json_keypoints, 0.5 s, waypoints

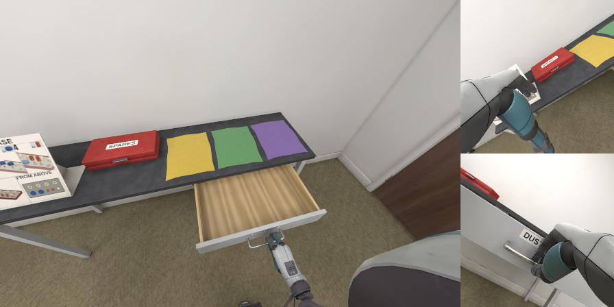R 287 -232 708, 64 0 -77, 77 0 64, 6, tips 22 48 153, 30 74 155, 6 75 154. L 421 550 1114, 0 0 -100, -100 0 0, 119, tips 21 13 152, 30 -130 154, 6 -130 154. Base. Head -14 48. Camera 166 -19 1487, 65 -16 -74, -24 -97 0
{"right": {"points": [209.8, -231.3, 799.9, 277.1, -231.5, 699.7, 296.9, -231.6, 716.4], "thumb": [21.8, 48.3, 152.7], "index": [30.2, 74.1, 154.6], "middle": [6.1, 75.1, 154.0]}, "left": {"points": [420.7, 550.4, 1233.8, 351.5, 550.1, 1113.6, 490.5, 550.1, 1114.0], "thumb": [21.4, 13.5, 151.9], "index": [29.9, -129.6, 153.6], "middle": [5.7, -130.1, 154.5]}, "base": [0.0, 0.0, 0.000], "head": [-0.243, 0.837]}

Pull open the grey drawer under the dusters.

{"right": {"points": [209.1, -230.6, 800.8, 275.2, -230.8, 699.6, 297.5, -230.9, 718.3], "thumb": [21.8, 47.1, 152.7], "index": [30.2, 76.0, 154.9], "middle": [5.9, 77.2, 154.2]}, "left": {"points": [420.9, 550.6, 1233.9, 351.7, 550.3, 1113.7, 490.7, 550.3, 1114.1]}, "base": [0.2, 0.2, 0.000]}
